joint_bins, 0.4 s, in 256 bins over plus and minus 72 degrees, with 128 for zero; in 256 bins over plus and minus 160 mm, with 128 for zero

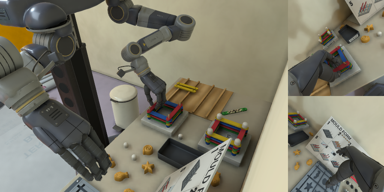R joints 98 74 -53 103 82 -92 -3, 371 -473 1053, 0 0 -100, 100 0 0, 96, tips 15 -12 123, 21 106 124, 4 106 125, -13 107 122, -28 104 102. L joints 9 73 -106 118 30 -92 102, 341 -32 855, 0 0 -100, -98 20 0, 14, tips 15 -31 124, 24 -60 126, 6 -60 126, -10 -41 64, -21 -39 58. Torso joints 546. Base. Camera 629 -660 1397, -38 72 -58, 90 43 -7

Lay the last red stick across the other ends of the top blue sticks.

128 128 128 128 128 128 128 255 128 128 128 128 128 128 128 128 128 128 128 128 128 128 128 128 128 128 128 128 128 128 51 128 132 128 128 125 128 128 125 128 128 128 128 128 128 128 128 128 128 128
